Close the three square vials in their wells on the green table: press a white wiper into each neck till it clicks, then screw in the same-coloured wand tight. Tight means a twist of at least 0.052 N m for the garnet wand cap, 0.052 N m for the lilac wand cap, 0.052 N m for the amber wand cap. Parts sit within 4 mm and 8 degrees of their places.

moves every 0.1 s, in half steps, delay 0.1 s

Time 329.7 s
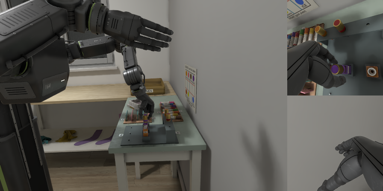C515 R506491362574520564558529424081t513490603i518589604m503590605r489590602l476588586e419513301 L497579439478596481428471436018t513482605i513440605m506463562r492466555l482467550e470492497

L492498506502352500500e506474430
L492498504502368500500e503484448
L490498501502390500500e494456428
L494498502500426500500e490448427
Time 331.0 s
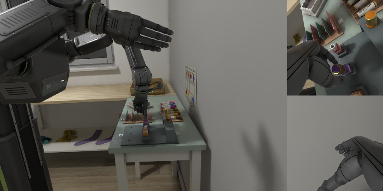C515 R506491362574520564558529424081t513490603i518589604m503590605r489590602l476588586e419513301 L496579439505596472518472406017t513481605i513440605m506463562r492466555l482467550e470481477

L500498502500504498500t500495500i500504500
L500498502500504498500t500495500i500504500
L500498502500510500500t500498500i500501500
L500500502500534500500t500494498i500505499l500500499e503514518
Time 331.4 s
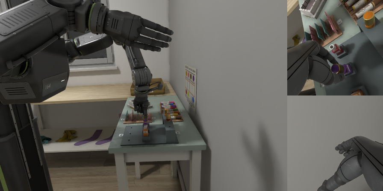C515 R506491362574520564558529424081t513490603i518589604m503590605r489590602l476588586e419513301 L497579440504596472516472405009t513475605i513444606m506463562r492466555l482467550e470482479

L502500502500564500500t501489496i502511497m500500497r500500498l500500498e504518530
L502500502498602500500t501485495i502515495e503522548
L504498500498630500500r500500498l501500498
L504498498498648500500t501485495i502515495m500500497r500500498l501500498e497512558
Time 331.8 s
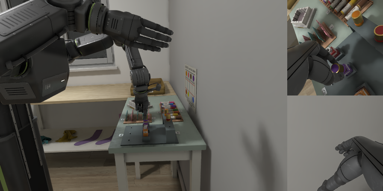C515 R506491362574520564558529424081t513490603i518589604m503590605r489590602l476588586e420513301 L497579440498596472496472404007t513473604i513445605m506463561r492466554l482467549e471484483

L502498496498656500500r500500498e496528572
L502500494500658500500m500500497r500500498l500500498e493540588
L500500496500660500500m500500497r500500498l500500498e489542592
L500500496498660498500
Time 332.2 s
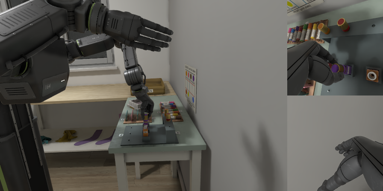C515 R506491362574520564558529424081t513490603i518589604m503590605r489590602l476588586e419513301 L497579439476596484422471444007t513473604i513445605m506463557r492466552l483467547e470487493

L498500496498660500500m500500498r500500498l500500498e484526567
L496500496498660500500
L494500496498660500500m500499498r499500498l500499499
L494500498498660500500
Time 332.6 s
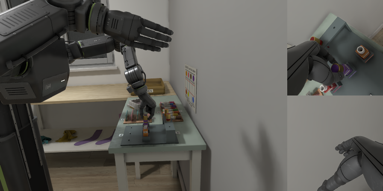C515 R506491362574520564558529424081t513490603i518589604m503590605r489590602l476588586e419513301 L497579439472596508407471524007t513473604i513445605m506463554r492466549l482467544e468491504

L494500498498660500500
L494500500498660500500r500499499l500499499
L492498500498662502500
L492500502498662502500
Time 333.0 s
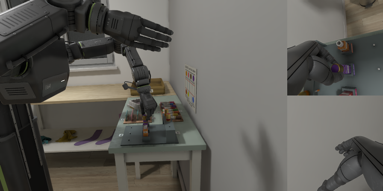C515 R506491362574520564558529424081t513490603i518589604m503590605r489590602l476588586e419513301 L497579439488596527459470586007t513473604i513445605m506462553r491466548l482466544e467495508

L492500502498662502500
L492500504498662502500e516544463
L492498504498664502500t500485495r500499499l500499500e519522451
L494498506498664502500e521504439
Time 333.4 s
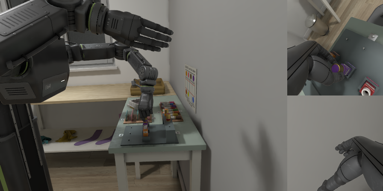C515 R506491362574520564558529424081t513490603i518589604m503590605r489590602l476588586e420513301 L497579439509596528530471591007t513473604i513445605m506462553r492465548l482465543e468504506

L494500506498662502500e520474429
L496500506500662502500e519452419
L498498508500662502500e515442419
L500498508500660500500e510454430
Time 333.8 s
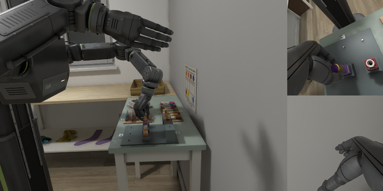C515 R506491362574520564558529424081t513490603i518589604m503590605r489590602l476588586e419513301 L496579439528596507593472524007t512473604i513445605m506462553r492464547l482465543e471501497

L502498508500658500500e505468450
L502500508500642500500e502478466
L502498506500618500500
L500498504502578500500
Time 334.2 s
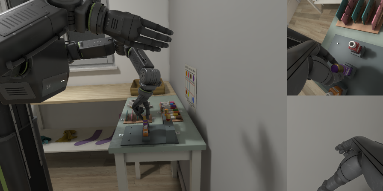C515 R506491362574520564558529424081t513490603i518589604m503590605r489590602l476588586e420513301 L496579439525596486584471453007t512473604i513445605m506462553r492464547l482465543e472495488

L500498502502542500500
hold
L498500502500506500500
hold
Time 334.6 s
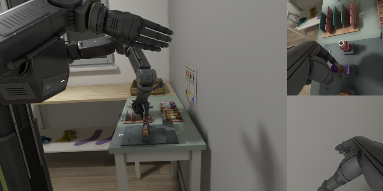C515 R506491362574520564558529424081t513490603i518589604m503590605r489590602l476588586e420513301 L496579440516596477556472422007t512473604i513445605m506462553r492464547l482465543e472494486

hold
hold
L498498502498498500500t501492498i501508498
Lt500501500i500501500
L498498502500496500500i500499500
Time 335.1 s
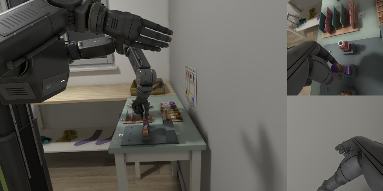C515 R506491362574520564558529424081t513490603i518589604m503590605r489590602l476588586e420513301 L496579440516596477555472422007t512473604i513445605m506462553r492464547l482465543e472494487

L496500500500492500500t500501500i500498500
L496500500500470500500t500501500i500498500
L494500500500444498500t500502500i500497500
L494498500500410498500t500506500i500496500m500501504r500500502l500502502e499506510
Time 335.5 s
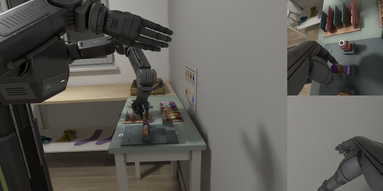C515 R506491362574520564558529424081t513490603i518589604m503590605r489590602l476588586e420513301 L496579439516596477558472423010t512475605i512443605m506462553r492464547l482465543e472494487

L496498498500386498500m500500505r500501503l500501502
L496498498500370500500i500499500m500500505r500501506l501502505e499506518
L496498496500362500500m499500505r500501505l500501503
L498498496500360500500m499501504l500500501e494502534
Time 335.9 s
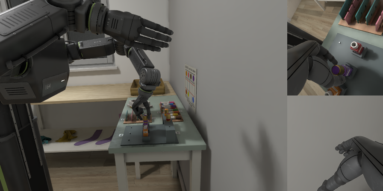C515 R506491362574520564558529424081t513490603i518589604m503590605r489590602l476588586e419513301 L496579439527596490590471467018t512481605i512439605m506463557r492465550l482466545e472495489

L498498496500360500500m500500502l500500501e492496538
L500498496498360500500m500500502r500500502
L500498496498360500500
L502498498498360500500l500500501e487490545
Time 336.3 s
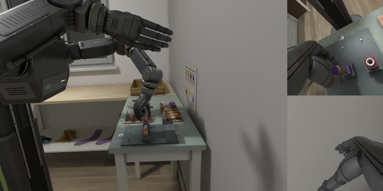C515 R506491362574520564558529424081t513490603i518589604m503590605r489590602l476588586e419513301 L496579439526596512588471538018t512481605i512439605m505463561r492466554l482467548e471495494

L502498498500360500500m500500501l500500501e485492547
L502500500500358500500l500500501e485498547
L502498500498362500500e485504545
L502498500498376500500l501500501e488502535
